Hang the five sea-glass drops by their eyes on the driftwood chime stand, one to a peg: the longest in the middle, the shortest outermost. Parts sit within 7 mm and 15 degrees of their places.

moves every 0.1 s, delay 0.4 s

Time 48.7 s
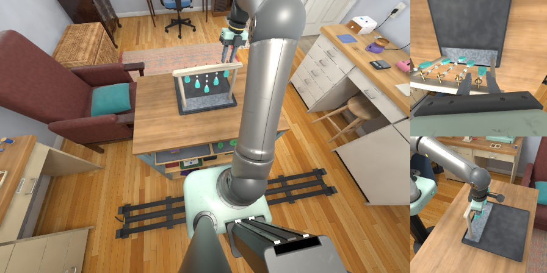C563 R526610411484598486594519530033e534537328

R483469506497505489500
R487478503498503492500
R493488501499502496500
hold
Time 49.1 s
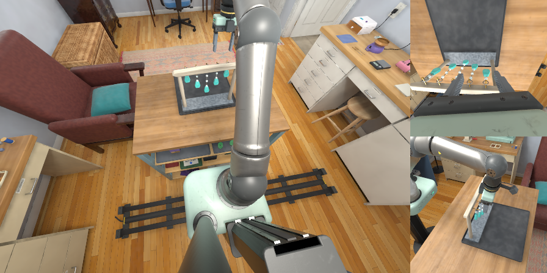C563 R519600417495598483597509524070e529545336

hold
hold
R500500500
hold
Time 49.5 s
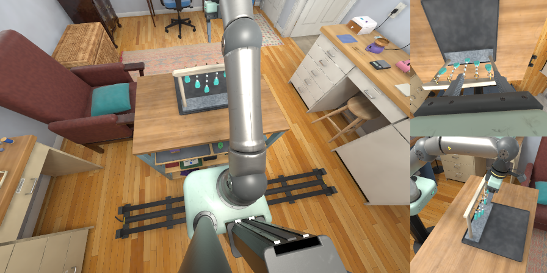C563 R514591419504598481598500520070e523552342

hold
hold
hold
hold
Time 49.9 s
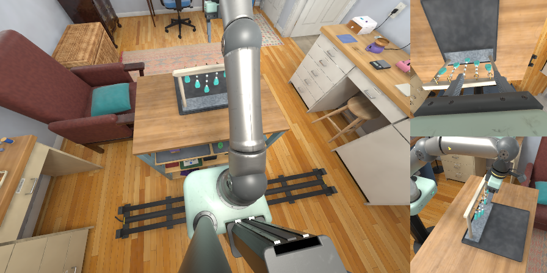C563 R514591419504598481598500520070e522552342

hold
hold
hold
hold
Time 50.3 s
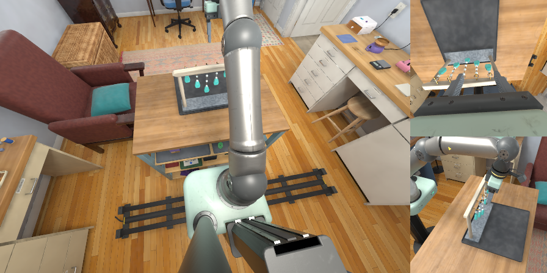C563 R515591419504598481598500520070e522552342

done
